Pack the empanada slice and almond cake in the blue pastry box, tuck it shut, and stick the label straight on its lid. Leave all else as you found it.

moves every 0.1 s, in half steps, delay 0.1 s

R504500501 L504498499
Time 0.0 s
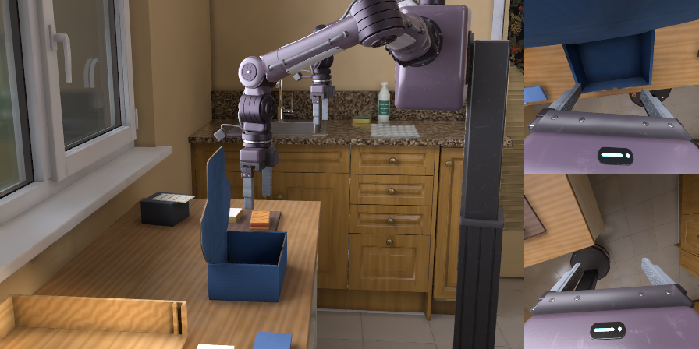C513 R552584801500600500534500594110e618480814 L497601602500600500534500594110e560499576

E491499
E468497
E435495
E403492
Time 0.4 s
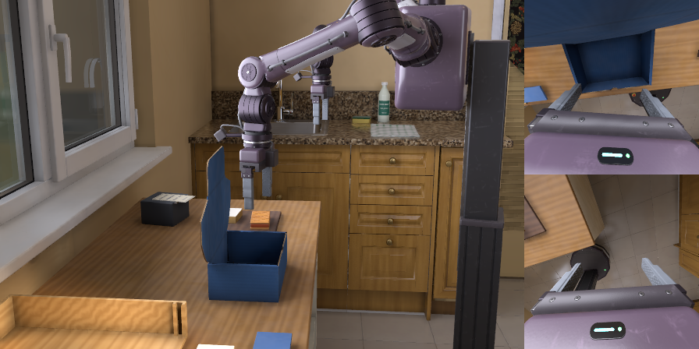C513 R552584801500600500534500594110e618480814 L497601602500600500534500594110e559499576

R502498500 E379490
E369489
E373490
E391491
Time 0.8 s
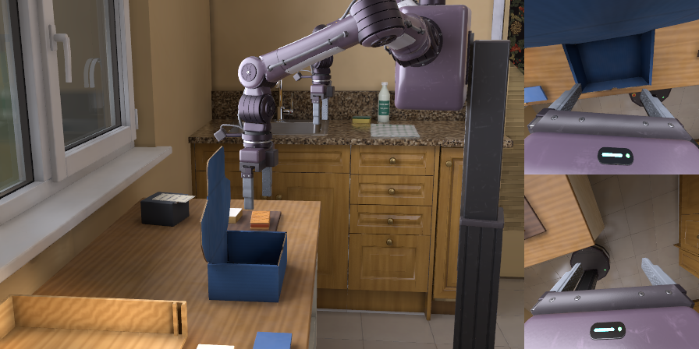C513 R552584801500600500534500594110e618480814 L497601602500600500534500594110e559499576

E422494
hold
hold
hold
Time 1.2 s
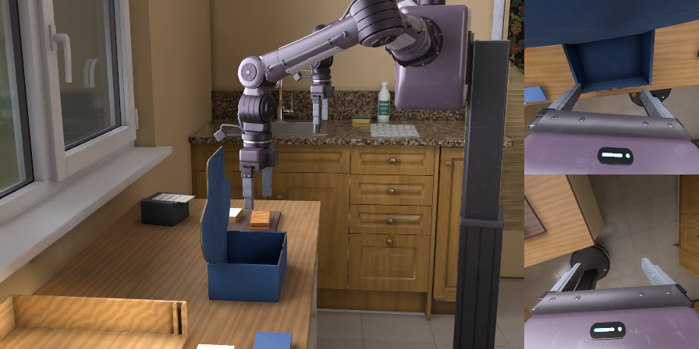C513 R552584801500600500534500594110e618480814 L497601602500600500534500594110e559499576

hold
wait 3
B500501501
B500506503
B501513507
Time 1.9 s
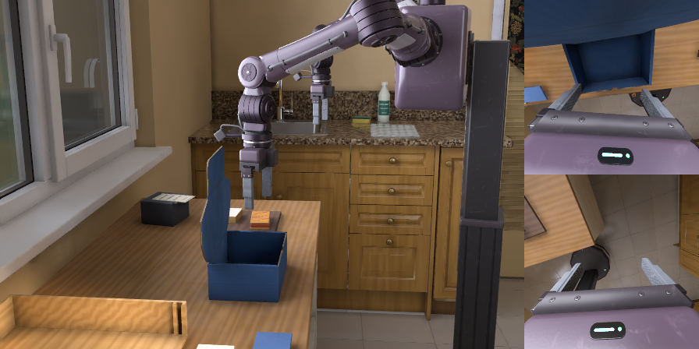C513 R552584801500600500534500594110e618480814 L497601601500600500534500594110e559499576

B501521511
B501528516
B501534519
B501540522
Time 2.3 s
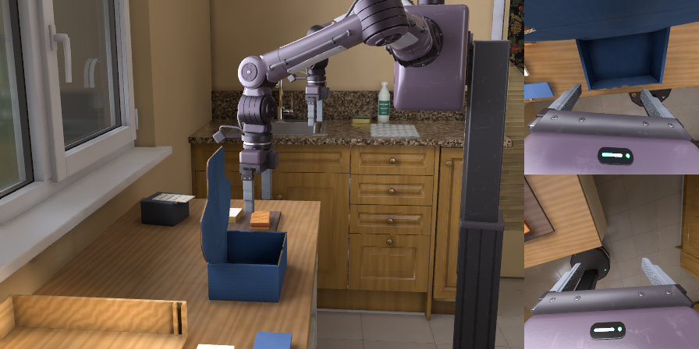C513 R545584791500600500531500595110e610480805 L497600590500600500531500595110e560499566

L505498497 B500546525
B500551528
B501554530
B501556531
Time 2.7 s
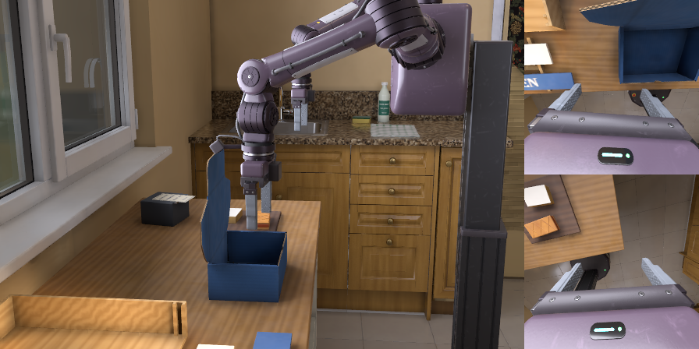C513 R531584765500600500523500597110e595480785 L499601561500600500523500597110e563499541

B501558532
B501558532
B501558532
B500557532
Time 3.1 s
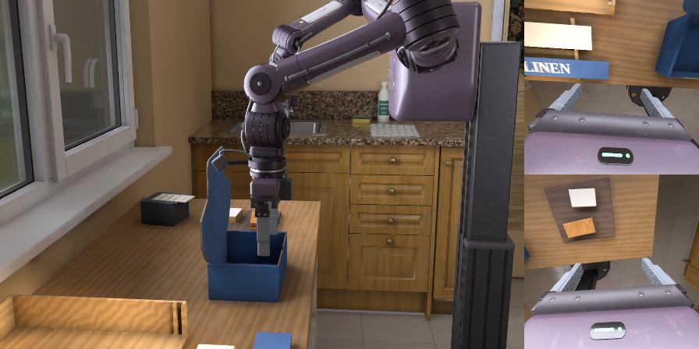C513 R515584730500600500513500599110e577480757 L503601524500600500514500599110e569499512

B501555530
B501552529
B501548527
B501543524
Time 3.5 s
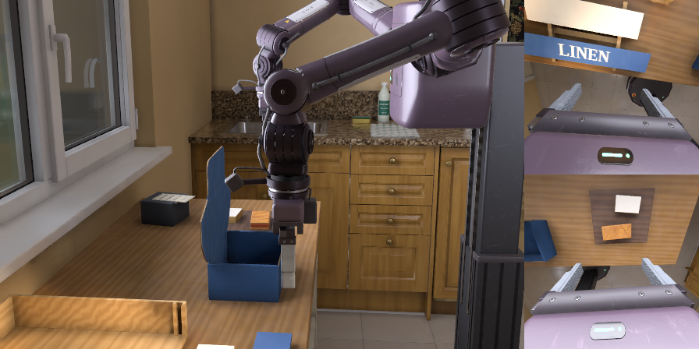C513 R503583695500600500504500600110e562480728 L511601489500600500504500600110e578499483

B501537520
B501530517
B500523513
B500516509
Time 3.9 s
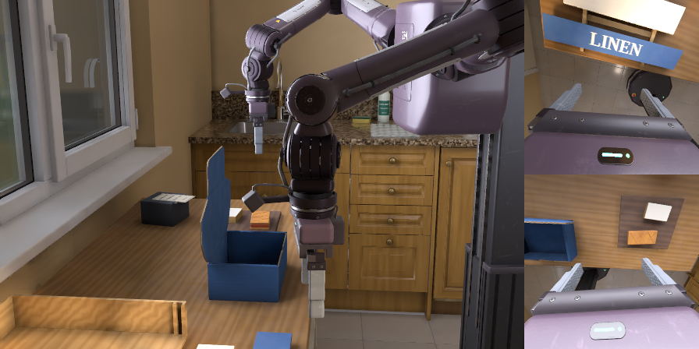C513 R497583671500600500497500600110e554480708 L519601466500600500497500600110e586499465

R503500505 B500509505
hold
hold
hold
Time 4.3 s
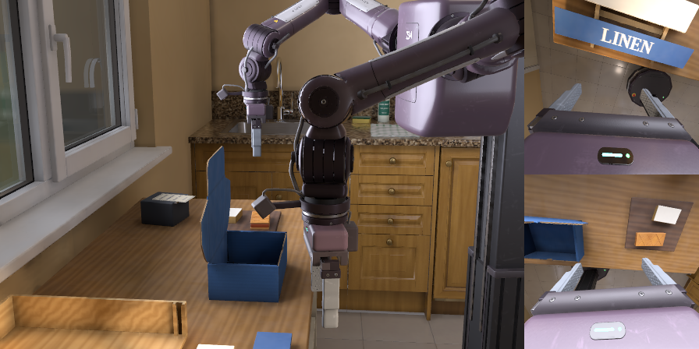C513 R496583665500600500496500600110e552480702 L521601460500600500496500600110e588499460

hold
hold
hold
R503498504
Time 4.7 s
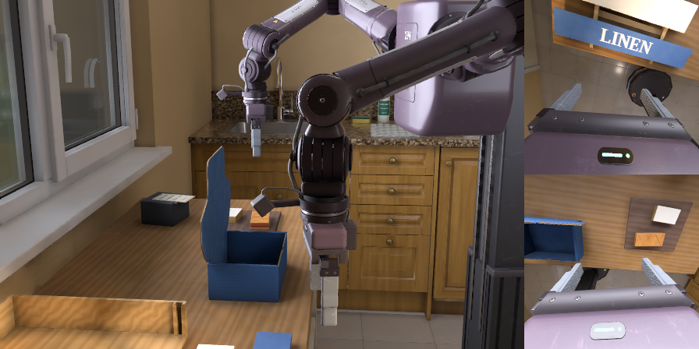C513 R496584665500600500496500600110e552480702 L521601460500600500496500600110e588499460

R501498512
R499496523500500502500
R497494535503500504500
R495492546503500505500e516494507 L505496503
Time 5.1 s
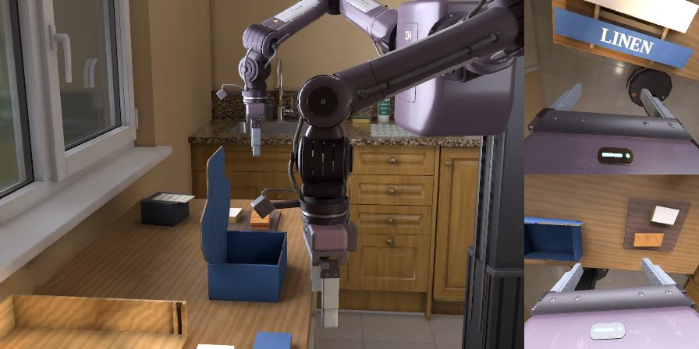C513 R496583667500600500495500600110e553480703 L521601460500600500496500600110e588499460

R495490554503500505500e520492508
R496488560503498505500e525496511
R500490569503498505500e530498514
R504492577503498505500e532502518
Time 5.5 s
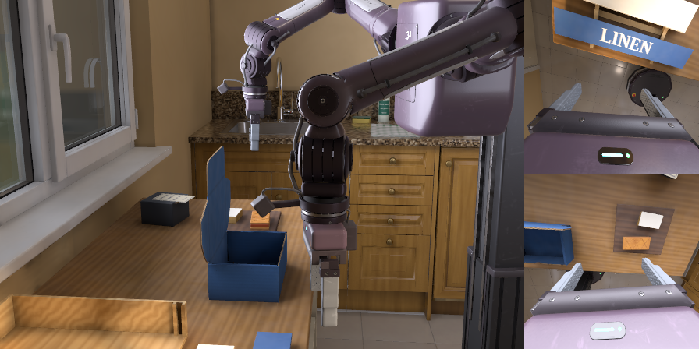C513 R494581679496600503495497600110e559480706 L521601460500600500496500600110e588499460

R507494582503498505500e534504517
R513496583503498505500e539506518
R517500582503496505500e541510520
R523508581503494505500e541516520
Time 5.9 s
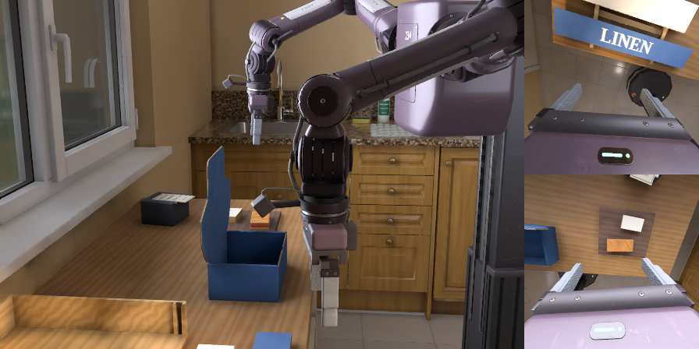C513 R496580696492600505493495600110e568481711 L521601460500600500496500600110e588499460

R528516576501492504500
R531522571500490502500
R535530560500488500500e532534518
R535540550498486500500e528544519
